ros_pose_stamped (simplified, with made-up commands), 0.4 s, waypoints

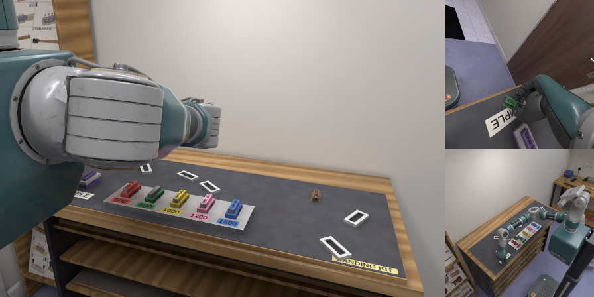R 373 258 31, 0 0 -100, -61 79 0, 11, tips 15 31 124, 24 56 126, 7 58 125, -10 40 59, -21 40 54. Base. Camera -244 -396 456, 89 29 -36, 32 -95 1
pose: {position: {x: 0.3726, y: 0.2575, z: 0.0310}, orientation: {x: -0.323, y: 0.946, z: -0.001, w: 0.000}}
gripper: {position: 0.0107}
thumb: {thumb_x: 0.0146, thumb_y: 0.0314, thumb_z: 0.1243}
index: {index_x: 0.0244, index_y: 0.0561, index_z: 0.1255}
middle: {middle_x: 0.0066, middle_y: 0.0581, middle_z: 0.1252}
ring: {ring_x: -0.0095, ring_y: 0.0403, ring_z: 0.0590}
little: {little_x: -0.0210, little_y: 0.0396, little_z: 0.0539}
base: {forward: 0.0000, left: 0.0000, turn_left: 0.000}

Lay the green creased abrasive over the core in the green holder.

pose: {position: {x: 0.3751, y: 0.2465, z: 0.0808}, orientation: {x: -0.311, y: 0.951, z: -0.001, w: 0.000}}
gripper: {position: 0.0000}
thumb: {thumb_x: 0.0156, thumb_y: 0.0402, thumb_z: 0.1220}
index: {index_x: 0.0235, index_y: 0.0522, index_z: 0.1244}
middle: {middle_x: 0.0062, middle_y: 0.0548, middle_z: 0.1241}
ring: {ring_x: -0.0104, ring_y: 0.0411, ring_z: 0.0583}
little: {little_x: -0.0209, little_y: 0.0404, little_z: 0.0529}
base: {forward: 0.0000, left: 0.0001, turn_left: 0.000}
